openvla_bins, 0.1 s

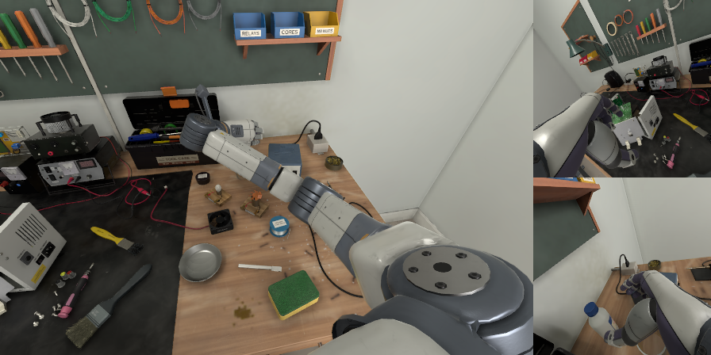R -80 -154 758, -9 -10 99, 99 -11 8, 76, tips 15 1 124, 21 92 126, 4 92 125, -12 92 121, -28 94 107. L -414 113 254, -14 45 88, 78 60 -18, 43, tips 15 -7 124, 15 -86 126, 7 -43 74, -10 -40 66, -21 -39 60. Base. Camera 1317, 0 -76 -65

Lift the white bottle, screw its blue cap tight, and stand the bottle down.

128 126 120 128 128 128 202 128 128 128 128 128 128 128 128 128 128 128 128 128 128 128 128 128 128 128 128 128 116 128 128 128 128 128 128 128 128 128 128 128 128 128 128 128 128 128 128
